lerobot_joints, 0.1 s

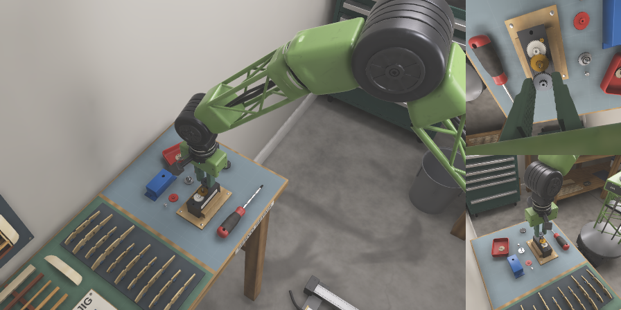R joints 2 43 94 0 43 -79, 911 -27 949, 0 0 -100, 97 -23 0, 24. Torso joints 641. Base. Camera 599 541 1886, 24 -57 -79, -93 -37 -1
{"j1.pos": 1.9, "j2.pos": 42.9, "j3.pos": 94.0, "j4.pos": 0.3, "j5.pos": 43.0, "j6.pos": -78.6, "grip.pos": 23, "t1.pos": 641.0, "forward.pos": 0.0, "left.pos": 0.0, "turn_left.pos": 0.0}

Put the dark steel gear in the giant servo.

{"j1.pos": 1.9, "j2.pos": 43.1, "j3.pos": 94.1, "j4.pos": 0.3, "j5.pos": 42.8, "j6.pos": -78.5, "grip.pos": 0, "t1.pos": 641.0, "forward.pos": -0.1, "left.pos": 0.1, "turn_left.pos": 0.0}
